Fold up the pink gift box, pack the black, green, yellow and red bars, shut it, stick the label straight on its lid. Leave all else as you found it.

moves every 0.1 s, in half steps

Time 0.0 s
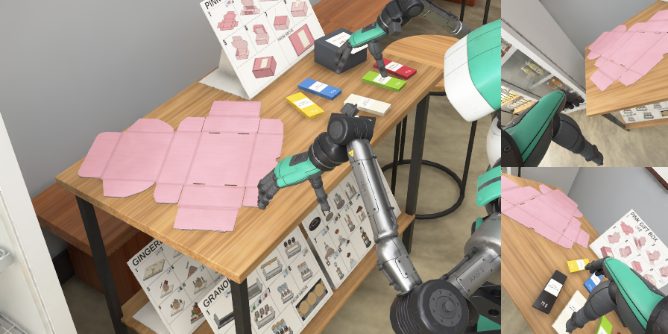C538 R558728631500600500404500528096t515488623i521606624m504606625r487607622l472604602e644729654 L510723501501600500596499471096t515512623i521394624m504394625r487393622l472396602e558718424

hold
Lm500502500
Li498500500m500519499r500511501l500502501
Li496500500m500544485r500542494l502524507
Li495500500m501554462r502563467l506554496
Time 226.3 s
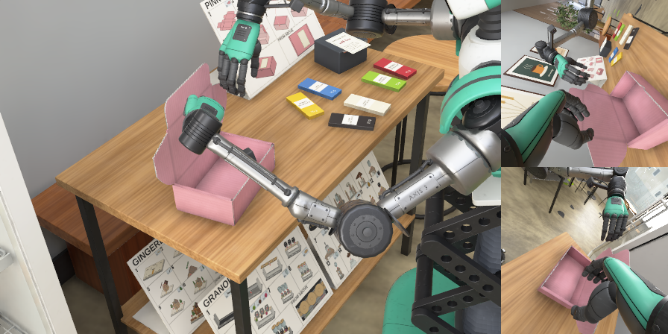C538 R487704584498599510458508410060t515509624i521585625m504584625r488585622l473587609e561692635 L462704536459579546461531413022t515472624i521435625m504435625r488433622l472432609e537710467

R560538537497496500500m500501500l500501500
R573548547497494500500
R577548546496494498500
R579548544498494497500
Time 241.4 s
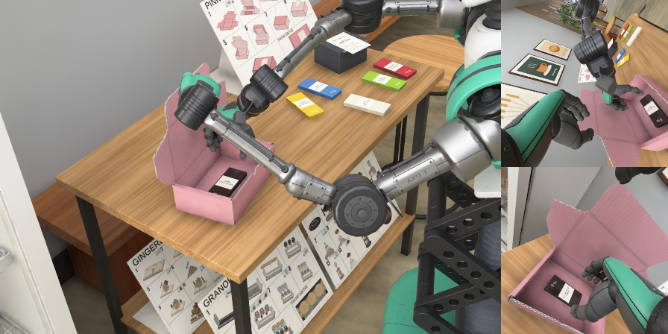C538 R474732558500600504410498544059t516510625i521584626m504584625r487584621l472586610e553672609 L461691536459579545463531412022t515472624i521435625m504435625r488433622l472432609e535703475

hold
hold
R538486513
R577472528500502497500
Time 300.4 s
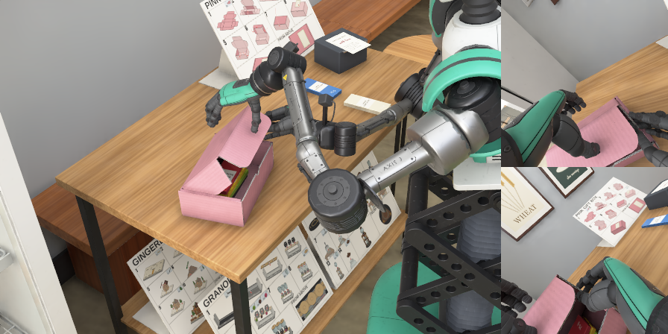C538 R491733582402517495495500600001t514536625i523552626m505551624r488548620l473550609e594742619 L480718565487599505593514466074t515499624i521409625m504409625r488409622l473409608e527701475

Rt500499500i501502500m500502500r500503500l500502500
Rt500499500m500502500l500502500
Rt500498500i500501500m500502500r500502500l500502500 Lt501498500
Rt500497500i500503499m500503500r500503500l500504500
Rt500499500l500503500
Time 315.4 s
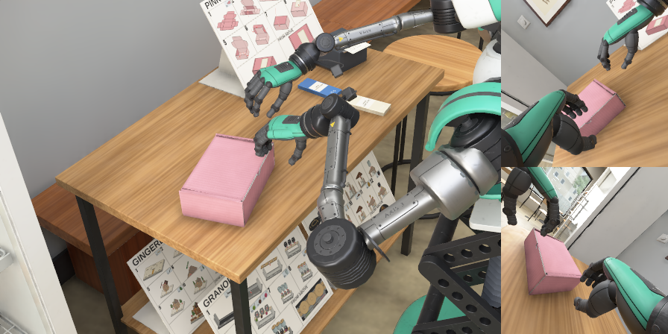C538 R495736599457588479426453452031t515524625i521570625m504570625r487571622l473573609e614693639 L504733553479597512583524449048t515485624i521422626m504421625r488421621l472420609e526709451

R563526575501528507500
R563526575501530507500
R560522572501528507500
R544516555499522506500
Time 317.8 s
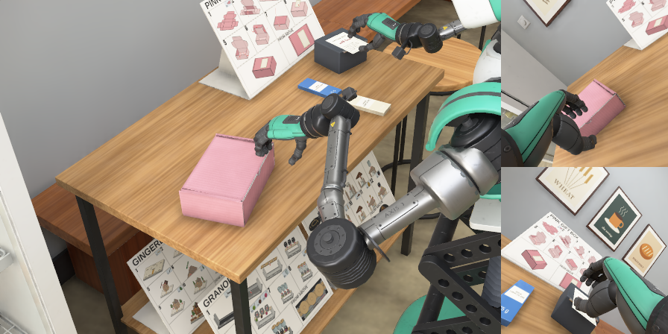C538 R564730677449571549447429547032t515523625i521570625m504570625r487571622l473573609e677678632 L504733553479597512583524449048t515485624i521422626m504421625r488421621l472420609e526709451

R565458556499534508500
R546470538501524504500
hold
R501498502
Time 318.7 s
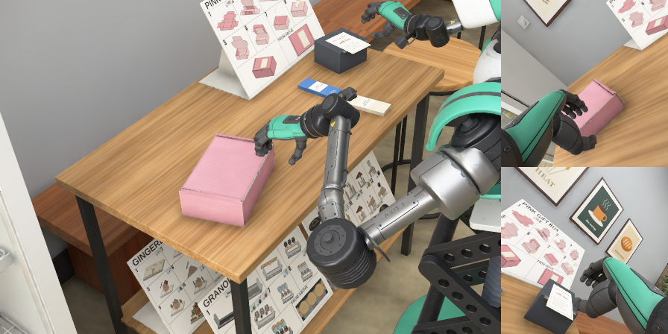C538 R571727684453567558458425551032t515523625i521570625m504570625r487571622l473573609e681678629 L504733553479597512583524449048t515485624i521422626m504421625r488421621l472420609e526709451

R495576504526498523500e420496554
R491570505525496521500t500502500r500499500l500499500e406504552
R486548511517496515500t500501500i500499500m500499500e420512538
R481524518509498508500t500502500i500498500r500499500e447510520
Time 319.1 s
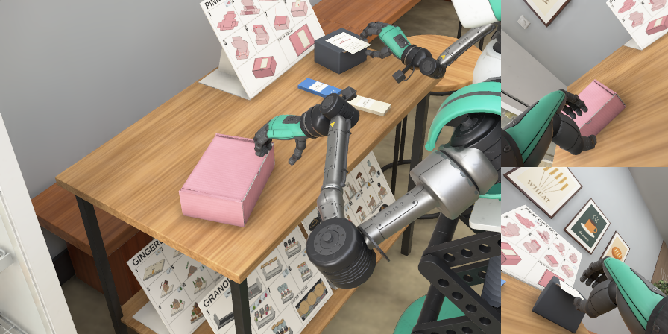C538 R569740687443548566468412537031t515524625i521570625m504570625r487570622l473572609e663679639 L504733553479597512583524449048t515485624i521422626m504421625r488421621l472420609e526709451

R480510523t500501500m500499500e468510511
R480504523t500503500i500498500m500498500r500497500l500497500e478512505
R487500516t500503499i500499500m500499500
R497498505t500508498i500497499m500498499r500495500l500495500
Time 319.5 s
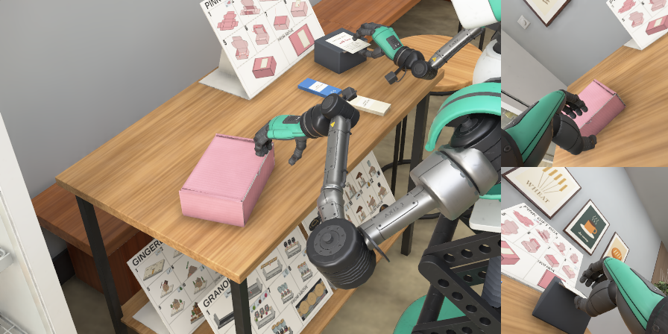C538 R565742691442547567469412536026t515527624i521568625m504568625r487568622l473570609e658681641 L504733553479597512583524449048t515485624i521422626m504421625r488421621l472420609e526709451

Rt500504500i500496500m500496500
R503496498t500501500i500499500m500499500
Rt500505499i500497500m500499500
Rt500502500i500497500m500496500r500497500l500497500
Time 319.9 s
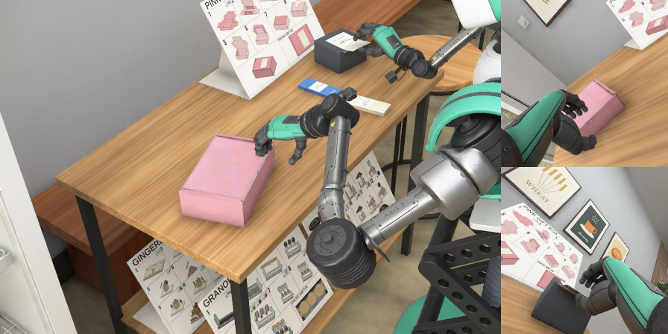C538 R566742691442547567470412536019t515532624i521565625m504566625r488564621l473566609e659680641 L504733553479597512583524449048t515485624i521422626m504421625r488421621l472420609e526709451

R502500499i500496501
Ri500497500m500496500
Rt500503500m500500499
Rt500500501m500499501
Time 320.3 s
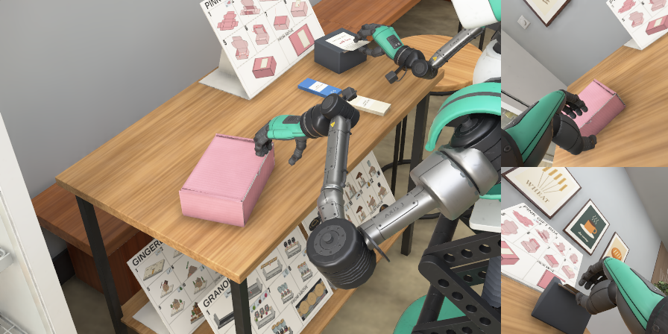C538 R566742691442547567469412536013t515533624i521561625m504561625r488561621l473564609e659680641 L504733553479597512583524449048t515485624i521422626m504421625r488421621l472420609e526709451

Rt500501499i500498499m500499500
Rt500506498i500495499m500497500r500497500l500497500
R502498499t500502500i500498501m500497500
Rt500501500i500502500m500499500r500496500l500495500
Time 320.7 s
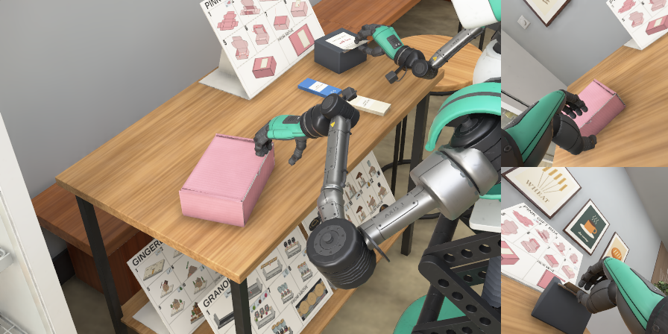C538 R566742690442547567469412536006t515537623i521557625m504559625r488559622l473561609e659680641 L504733553479597512583524449048t515485624i521422626m504421625r488421621l472420609e526709451

Rt500497501i500501500m500499500r500498500l500499500
Rt500502501i500496500m500495500r500495500l500496500
Ri500497501r500495500l500496500
Rt500504500i500496500m500495500r500495500l500496500
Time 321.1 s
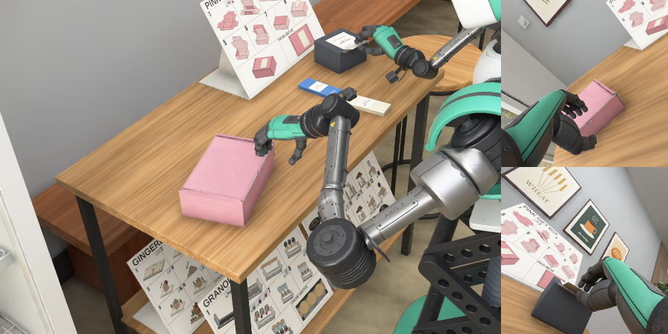C538 R566742690442547567469412536005t515536624i521556625m504556625r487555622l473558609e659680640 L504733553479597512583524449048t515485624i521422626m504421625r488421621l472420609e526709451

Rt500505500i500495500m500495500r500497500l500496500
Rt500505500i500495500
Rt500502499i500499499m500500499l500496500
R500500500t501508496i500498498m500499498r500498499
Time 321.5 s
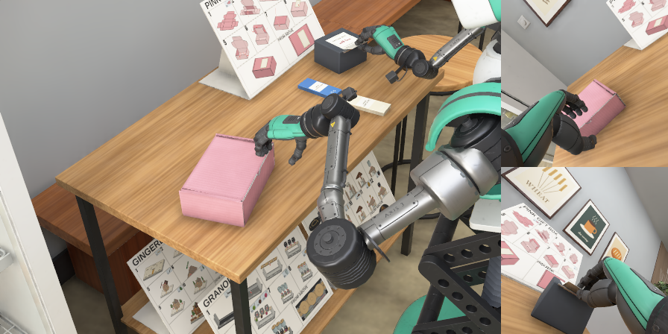C538 R566741690442547567469412536000t515539625i521552626m504552626r487552622l473553609e659680640 L504733553479597512583524449048t515485624i521422626m504421625r488421621l472420609e526709451

Rt501513494i499496497m500497498
Rt501513495i499495498r501497499
R502486496 L495498497500504500500t500499500i500501500m500501500r500501500
R503466495i500494498m501496498 L485496494497512500500
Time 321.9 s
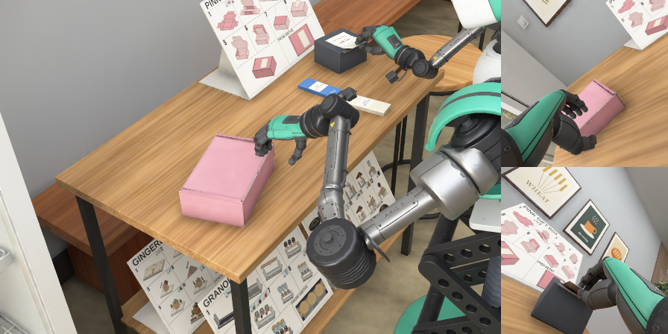C538 R566741690442547567470412536000t515541623i520553625m504553625r488550621l473551609e660680640 L504733553479597512582524448048t515485624i521422626m504422625r488421621l472420609e526708450

R505440496500502500500 L477496490496518498500t500497500i500502500l500501500
R502414499t501510496 L474494490496520498500t500499500i500501500m500501500
R498406497 L474494490497518500500t500498500i500502500r500501500
R493412491500498500500 L475494492499518498500t500499500i500501500m500501500
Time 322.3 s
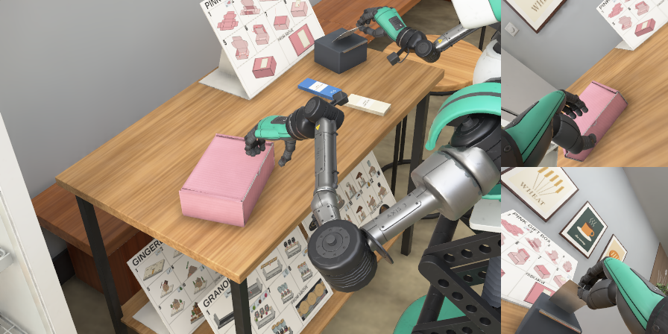C538 R566725690443547567470412536000t516542623i521553625m505552625r488549621l473551609e670676636 L499732551482598512575522437044t515483624i521424626m504423625r488422621l472421609e526705445

R479434471500496500500 L475496492498520497500t500498500i500502500r500502500l500501500
R464464442500494500500 L474496490496520498500t500499500i500501500m500501500r500501500
R452486421501490502500 L473496491496518498500t500498500i500502500r500501500l501502500
R446498413501490502500 L473496491496518498500t500500501i500500499m500501500
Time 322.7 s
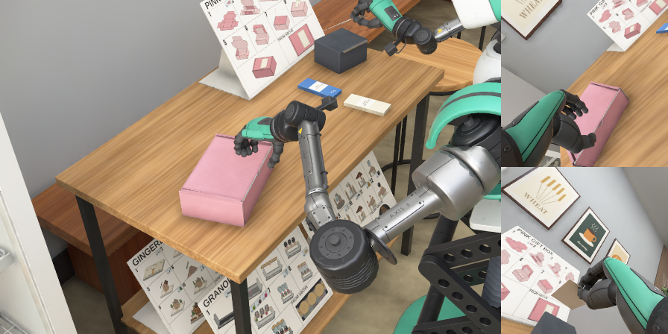C538 R559715679440547565468412535000t516542623i521553625m505552625r488549621l473551609e671675635 L493731549485598512565519427041t515481624i521425626m504424625r488424621l472422609e526701442

R444500411501490502500 L475496492497518500500t500499500i500501500r500501500l500501500
R446502413500490500500 L475494492497520500500m500502500r500501500
R444502414500490500500 L475494492496520498500r500502500l500501500
R441500414500490500500 L475496492496518498500
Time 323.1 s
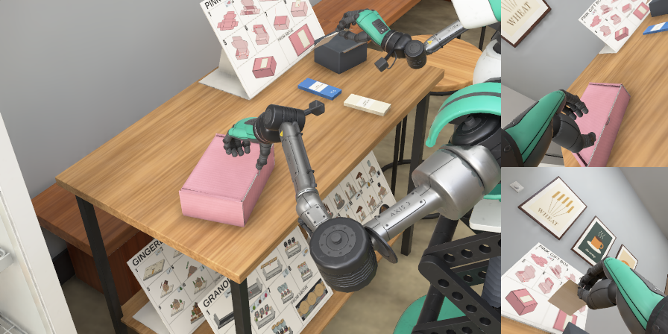C538 R547716660435546561466411532000t516542623i521553625m505552625r488549621l473551609e661678640 L488730548488599511554516417039t515480624i521426626m504426625r488425622l472423609e526698440

R443502415500490500500e432512521 L475496492498518497500t500499500i500501500m500501500l500501500
R443502415501490502500e425512519 L474496490498518497500
R443500415501490502500 L474496490496520498500t500498500i500502500r500501500l500501500
R441506414500490500500 L475496492497520500500t500499500i500501500m500501500
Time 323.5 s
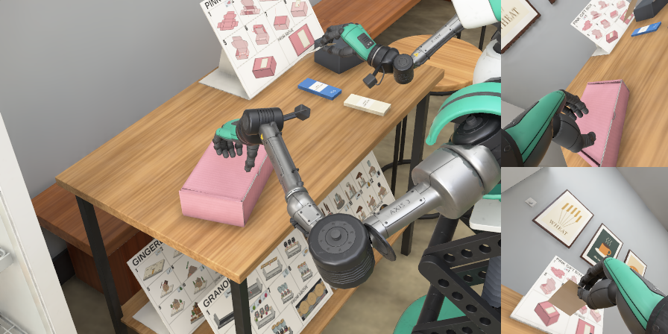C538 R535716641431546556465411529000t516542623i521553625m505552625r488549621l473551609e646681644 L482730545491599510542513410037t515479624i521427626m504427625r488426621l472424609e525696440

R441502417500490500500 L477494493497518500500t500498500i500502500r500501500l500502500
R441502417500490500500 L475496492496518498500t500499500i500501500m500501500r500501500
R441504417500490500500e410514493 L475496492496520498500t500499500i500502500r500501500
R441504417500490500500 L475496492496520498500i501500500m500501500r500501500
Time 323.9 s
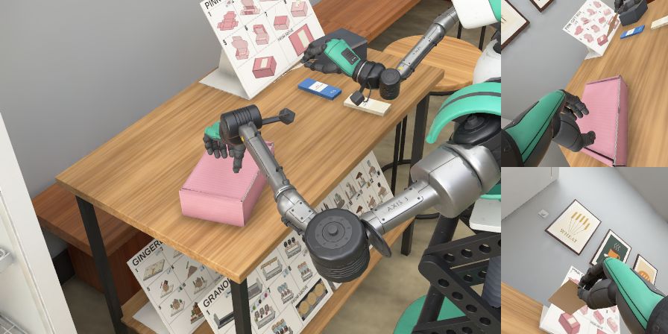C538 R522717623427546551463411526000t516542623i521553625m505552625r488549621l473551609e627685643 L477729544494599509529510405034t515478624i521429626m504428625r488428621l472426609e524695442

R441502417501488502500 L475496492496518498500t500499500i500501500m499500500r500501500l500501500
R443506415500488500500 L475496492496518498500m500502500r500501500
R443504415498490501500e418518468 L475494492497518500500t500498500i500502500m500500501r500501500l500501500
R443506415500490500500e419516463 L475496492497518500500t500494499i500503499m500501500r500501500
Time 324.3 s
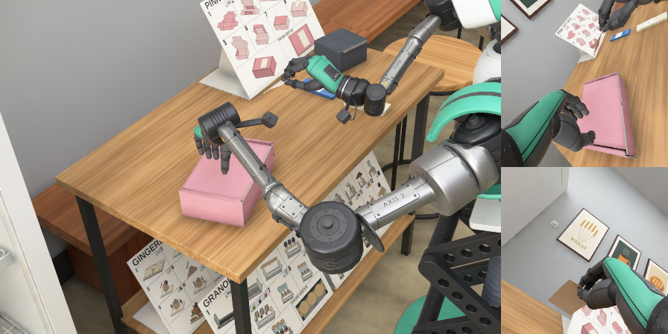C538 R509718604423545545461411523000t516542623i521553625m505552625r488549621l473551609e609690638 L472728542496600507515507401032t516477624i521430626m504429625r488429621l472427609e522695447

R443504415501488502500e425516460 L474496490496520498500t500499500i500501500r500501500l500501500
R444508414500488500500e431518455 L475496492496520498500i500499500m500502500r500501500
R443506415500488500500e433516451 L475494492496518498500t499500500i500500501m500501500r500502500l500502500
R444506414500488500500e438516448 L475494492496518498500t500494499i500503500m500502500r500501500
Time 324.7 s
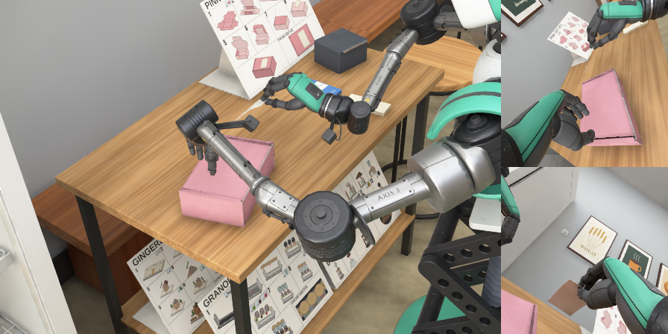C538 R496719586419545539460411520000t516542623i521553625m505552625r488549621l473551609e593693628 L466727540498600505501505400029t515475624i521431626m504430625r488430621l472428609e519693452

R447508414500488500500e442516444 L477498493496520498500t500499500i500501500m500501500r500501500
R447506414500488500500e445514441 L474494493497518500500m500502500
R447508414501488502500e449514436 L475496492494518499500r500501500l500501500
R448510413501488502500e452514433 L475496492494518499500
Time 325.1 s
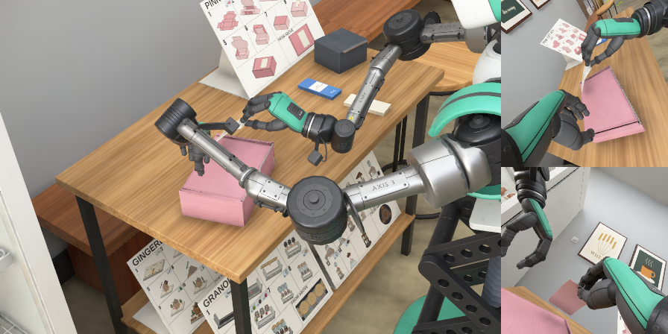C538 R484721567416544532459410516000t516542623i521553625m505552625r488549621l473551609e581697615 L461727538500600502487502401026t515473624i521432626m504432625r488431621l472429609e517691460

R461506432498492501500e466508448 L482494494497514500500
R483504465 L492498496499508498500
R498498494500498500500
R502498503
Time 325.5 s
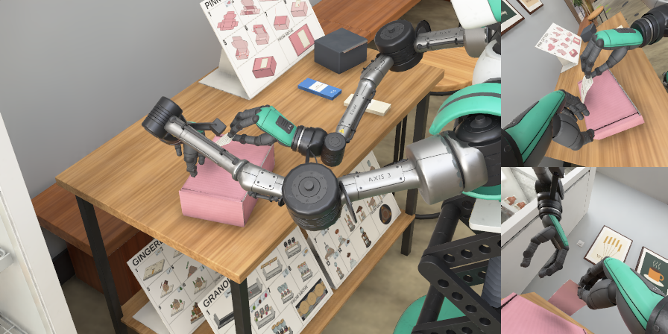C538 R479722557415544529458410515000t516542623i521553625m505552625r488549621l473551609e577698608 L458726537501600501480501402026t515474624i521432626m504432625r488432621l472430609e516689465

hold
hold
hold
R500500503
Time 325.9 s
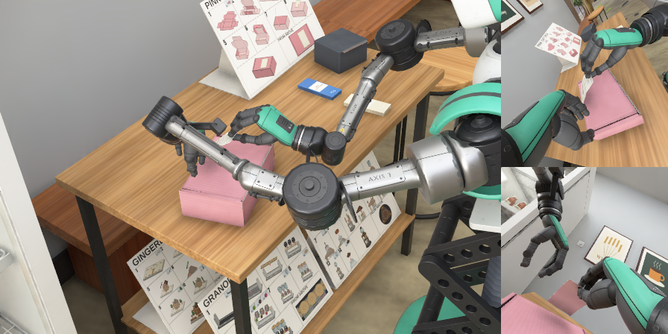C538 R479722558415544529458410514000t516542623i521553625m505552625r488549621l473551609e577698608 L458726537501600501480501402026t515474624i521432626m504432625r488432621l472430609e516689465

R500498503
hold
hold
R500500500
R500502500 L501500502
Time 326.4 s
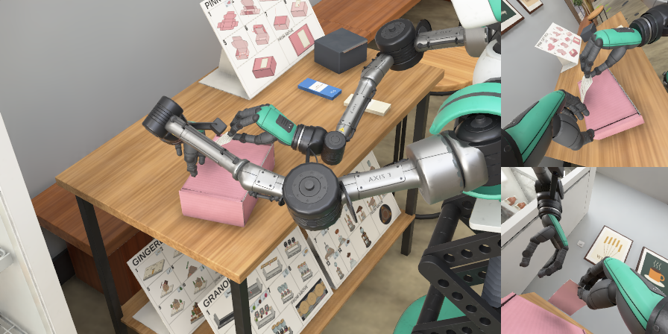C538 R479722558415544529458410514000t516542623i521553625m505552625r488549621l473551609e577698608 L458726537501600501480501402026t515474624i521432626m504432625r488432621l472430609e516689465

R499514498500496500500 L502504503
R495528497500492500500t500509497m500495498 L503506507
R499534496500490500500 L505508509
R506534495 L505508509
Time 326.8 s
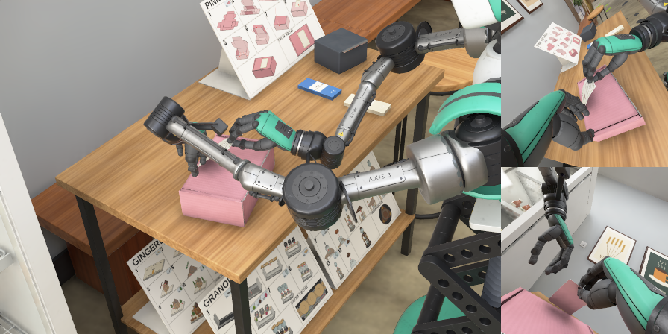C538 R478727557414544525458410512000t515541624i521553625m504552625r488549621l473551609e578700608 L459727539501600501480501402026t515474624i521432626m504432625r488432621l472430609e516690466

R512532496 L505508509
R517532492500498500500e503510495 L502508509
R518530493 L502508509
R515528496 L505506509501500502500
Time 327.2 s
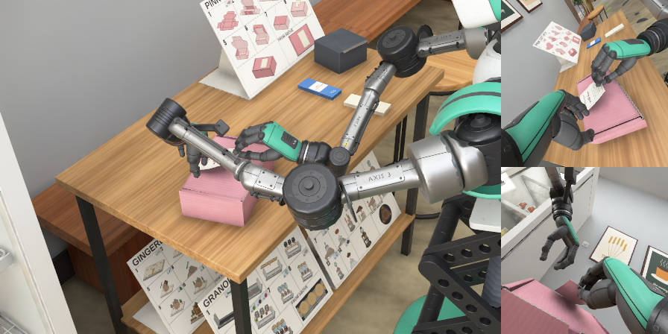C538 R481734556413544524458410512000t515541624i521553625m504552625r488549621l473551609e579703607 L459729541501600501480501402026t515474624i521432626m504432625r488432621l472430609e516690467

R513530497 L505508509
R510524497 L503506507
R506512498 L502504506
R502504499
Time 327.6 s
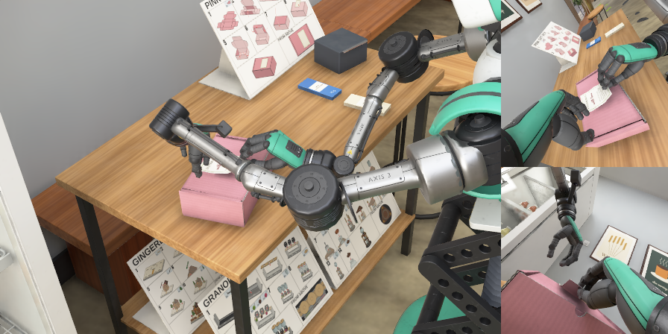C538 R484739555413544524458410512000t515541624i521553625m504552625r488549621l473551609e580705606 L460730542500600501480501402026t515474624i521432626m504432625r488432621l472430609e516691467

hold
hold
R496480501
R490462503
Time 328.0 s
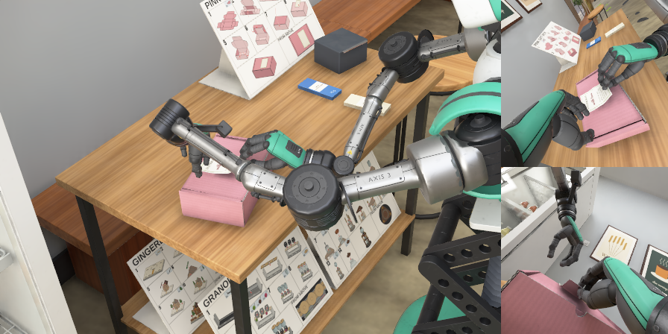C538 R483738555413544524457410512000t515541624i521553625m504552625r488549621l473551609e579705607 L460731542500600501480501402026t515474624i521432626m504432625r488432621l472430609e516691467

R487452506e492474512
R489454506e493472513
R492452506501496502500e499472518
R495456507501494502500e503474520
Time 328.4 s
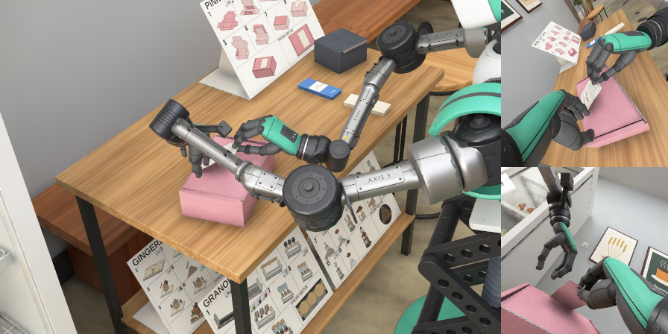C538 R481728557413544523458410511000t515541624i521553625m504552625r488549621l473551609e578700610 L460730542500600501480501402026t515474624i521432626m504432625r488432621l472430609e516691467

R501486504
R506522501500498500500
R512538496
R518536493
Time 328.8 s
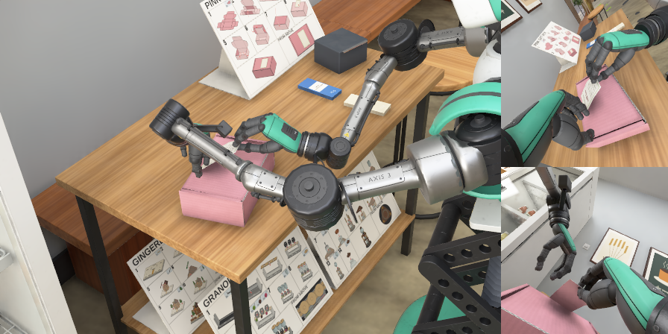C538 R482730557412544521458410510000t515541624i521553625m504552625r488549621l473551609e579700611 L460731542500600501480501402026t515474624i521432626m504432625r488432621l472430609e516691467

R519534492
R519534492e502514493
R515532496e501512492
R510528497e502512493
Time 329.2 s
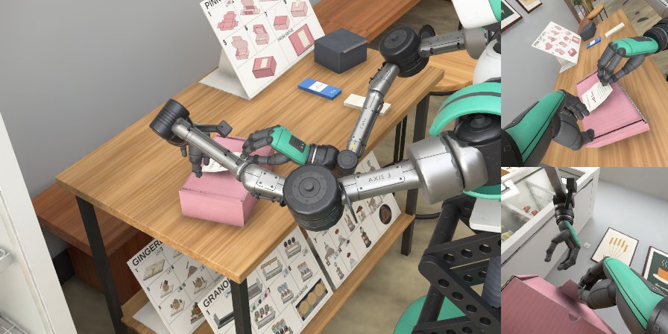C538 R485737555412543521458410510000t515541624i521553625m504552625r488549621l473551609e580704609 L460730542500600501480501402026t515474624i521432626m504432625r488432621l472430609e516691467

R506516498
hold
hold
hold
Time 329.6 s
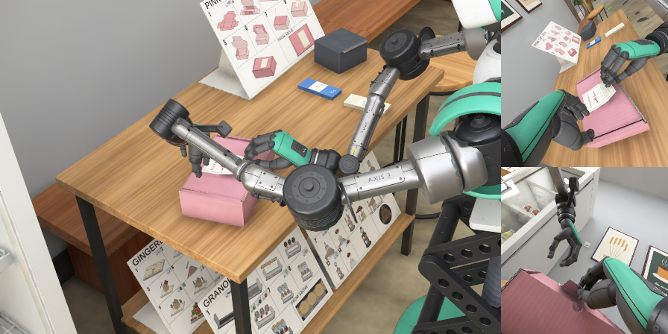C538 R486739555412543521458410510000t515541624i521553625m504552625r488549621l473551609e580705609 L460730542500600501480501402026t515474624i521432626m504432625r488432621l472430609e516691467

hold
L516506533
L530512566
R501500502 L537514581498500501500
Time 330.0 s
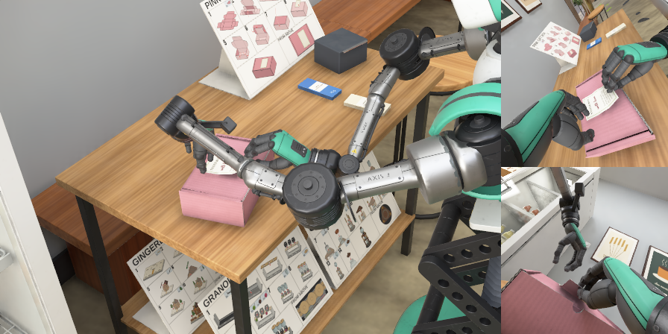C538 R486739555412543521458410510000t515541624i521553625m504552625r488549621l473551609e580705609 L463732549500600501480501402026t515474624i521432626m504432625r488432621l472430609e516692470

L537516575e500502536
L530528553
L521536529
L512538511i500501500
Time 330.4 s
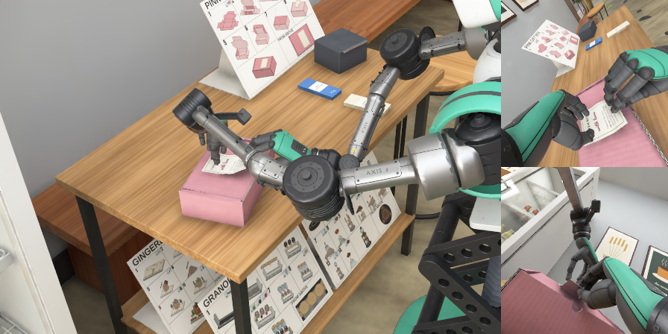C538 R486739555412543521458410510000t515541624i521553625m504552625r488549621l473551609e581705609 L469738561500600500480500402026t515474624i521432626m504432625r488432621l472430609e517694476

L504528502
L500514500500500500500
L500504500
hold
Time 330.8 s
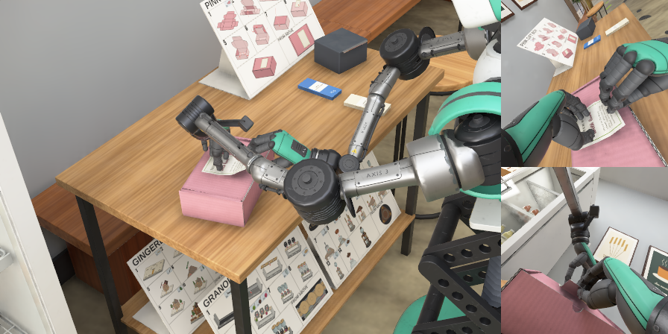C538 R486739555412543521458410510000t515541624i521553625m504552625r488549621l473551609e581705609 L470741561500600500480500402026t515474624i521433626m504432625r488432621l472430609e518696476

hold
L502502499
L502504499i500499500
L502506499
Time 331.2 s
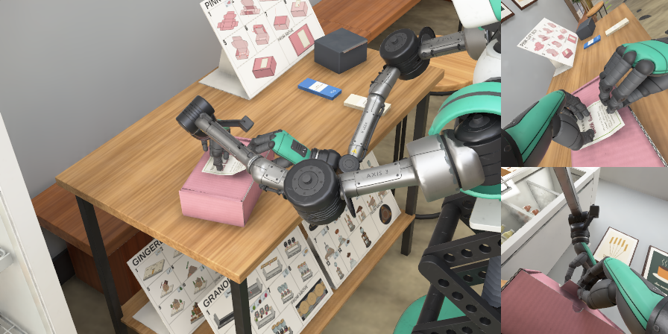C538 R486739555412543521458410510000t515541624i521553625m504552625r488549621l473551609e580705609 L470741561500600500480500402026t515474624i521433626m504432625r488432621l472430609e518696476

L500508500
L500508500
Rt501511496m500495497l500499500 Lt499499500i500499500
L500510497
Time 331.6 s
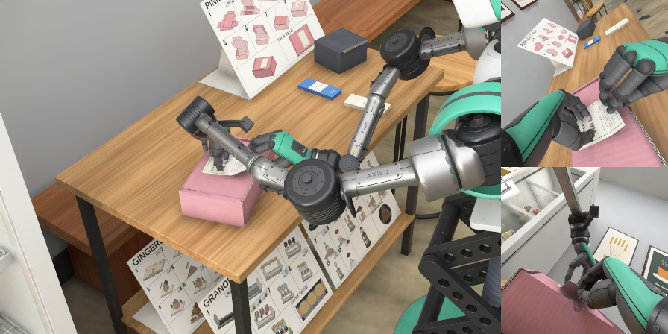C538 R486739555412543521458410510000t515541624i521552625m504552625r488549621l473551609e580705608 L470742561500600501480501402026t515474624i521433625m504432625r488432621l472430609e518696476

hold
hold
hold
Rt500505498i500497499m500497498
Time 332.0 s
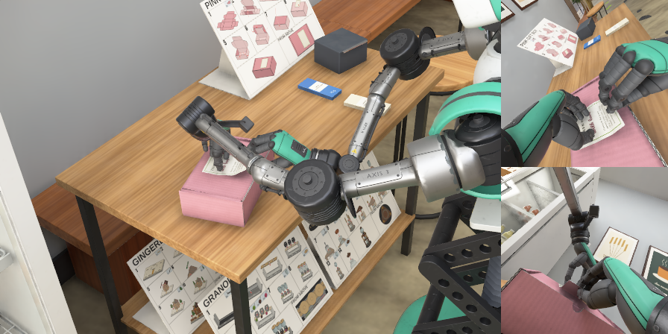C538 R486739555412543521458410510000t515541624i521552625m504552625r488549621l473550609e580705608 L470742561500600501480501402026t515474624i521433625m504432625r488432621l472430609e518696476

R500496500t500501500i500499500m500499500 L500510500t499500501
R500494500t500499500i500501500m500501500r500501500l500501500
hold
R501496502t500500499i500502500m500502500r500502500l500502500 Lt499500500
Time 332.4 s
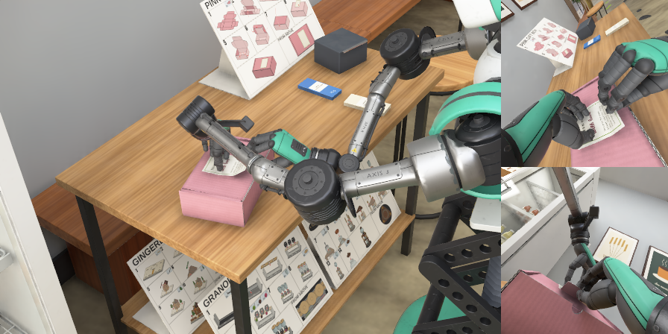C538 R486738555412543521458410510000t516538624i521553625m504552625r488550621l473550609e580704609 L470742561500600500480500402026t515473625i521432625m504432625r488432621l472430609e518696476

Rt500500499i500502500m500502500r500502500l500502500
R500496500t500495499i500507500m500508500r500508500l500508500
R500498500t499494499r500508500l499511500 Li500501500
Rt499495500i500506501r500509501l500508500
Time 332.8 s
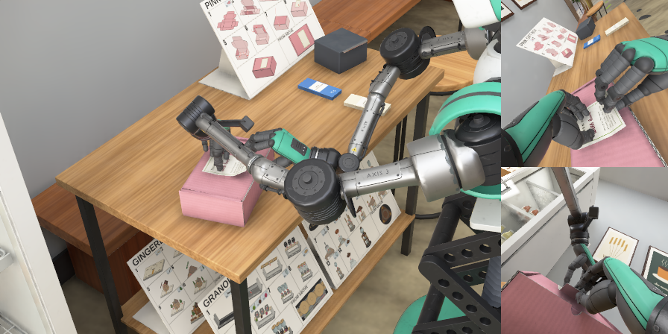C538 R486738555412543521458410510012t516532624i521559625m504559625r488557621l473558609e580704609 L470742561500600500480500402026t515473625i521432625m504432625r488432621l472430609e518696476

Rt499497500m500502501r499505501l500506500
Rl500503500
Rt499501500m500501500
Rt499502500r500501500
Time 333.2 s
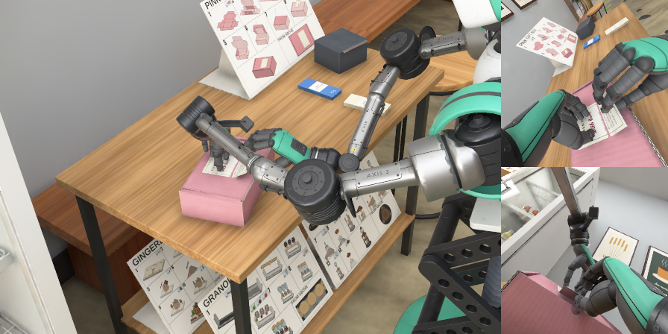C538 R486738555412543521458410510019t515527624i521561626m504561625r487561622l473564609e580704609 L470742561500600500480500402025t515473625i521433625m504432625r488432621l472430609e518696476

R503500500t499503500 Lt498501499
R506500501499500498500t499502499i500501500m500501500r500502500l500501500
R509500498t499502499 L499510498
R515498496t499501499i500503500m500503500r500503500l500503500 Li500499500
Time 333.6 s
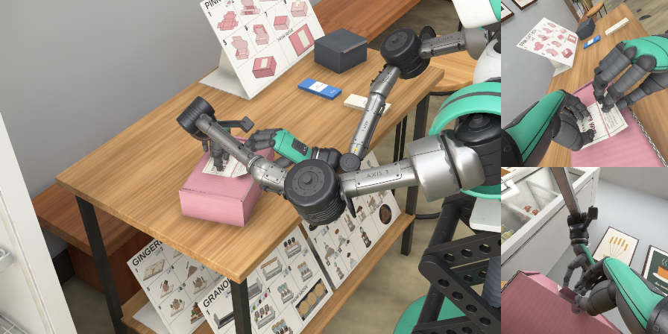C538 R487738555413544521457410510020t515527625i521562626m504562625r487563622l473565609e581704609 L470742561500600501480501402026t515474624i521434625m504433625r488432621l472430609e518696476

R522498493t499501499 Lt500498500i500501500
R528496490i500503500m500503500r500502500l500503500 Lt500494499i500503500m500501500
R535492493t499500499i500503500m500503500r500503500l500503500 Lt500489498i500505499m500502500
R540486499t500498500i500503500e509492521
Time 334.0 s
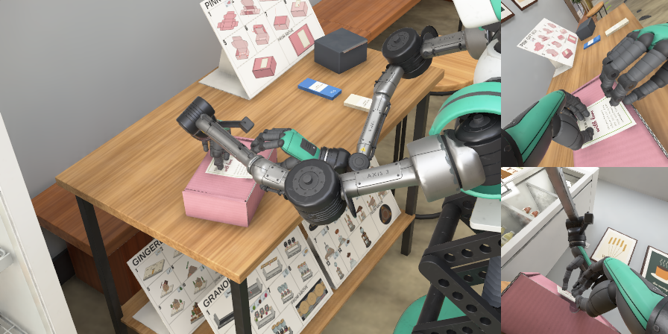C538 R492737554413544521457410510023t514528624i521566626m504566625r487566622l473568609e582705611 L470742562500600501480501402019t515468623i521435625m504434625r488432621l472430609e518696476

R550474511i500503499m500503500r500503500l500503500e516484533 Lt500505501i500498500m500499500
R562460520t501497500i500503499m500503500r500503500l500503500e526478546 L499510496i500495501m500498501
R570452523t501498500i500502500e533476551 Li500494501m500497501
R566456522e533478545 L499510498t499507502i500494502
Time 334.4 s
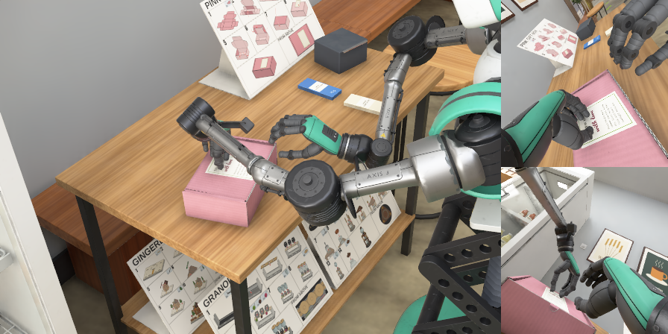C538 R505729557413544521457410510030t515524624i521569625m504569625r487570622l473572609e587701620 L470742561499600501480501402020t516469623i521435625m504433625r488432621l472430609e518697476

R540472514e521486527 Lt499507502m500498502
Lt499507502i500495502
Lt499506501i500495501
hold
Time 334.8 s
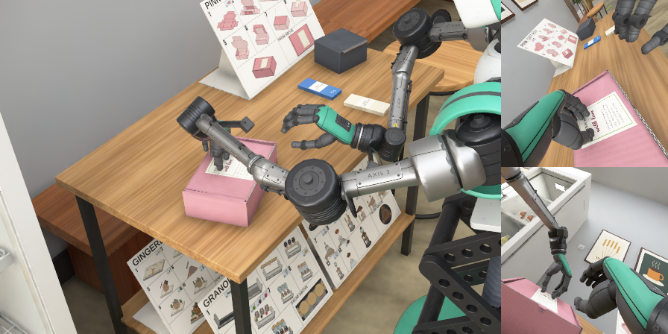C538 R511726559413544521457410510031t515524624i521570625m504570625r487570622l473572609e590699623 L470742561500600501480501402024t515473624i521433626m504433626r488432621l472430609e518696476

Lt499505501i500495500
R498500501
Lt500505501
R497500502 Li500499500
